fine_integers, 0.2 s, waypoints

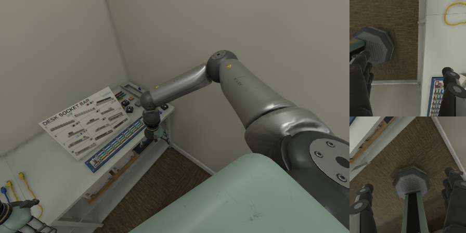R 502 -131 171, 2 4 -100, -21 -98 -4, 126, tips 0 -75 145, 23 74 147, 0 74 147, -23 74 147. L 401 383 210, -1 -1 -100, 96 26 -1, 126, tips 0 76 145, 23 -74 147, 0 -74 147, -23 -74 147. Base. Head -30 50. Camera 122 -37 844, 56 -32 -77, -50 -87 0
50190,-13056,17095,-30844,3303,-260,12610,0,-7541,14504,2303,7377,14668,0,7378,14668,-2303,7379,14667,40071,38269,21007,19045,24970,-212,12610,0,7575,14486,2303,-7403,14655,0,-7404,14655,-2303,-7404,14655,0,0,0,-5239,8712

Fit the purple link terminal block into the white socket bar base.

50187,-14574,17522,-31264,3211,32,12610,0,-7528,14510,2303,7360,14675,0,7360,14675,-2303,7360,14675,40091,38282,21013,19047,24968,-201,12610,0,7575,14485,2303,-7410,14652,0,-7410,14652,-2303,-7410,14652,-11,-19,0,-5236,8709
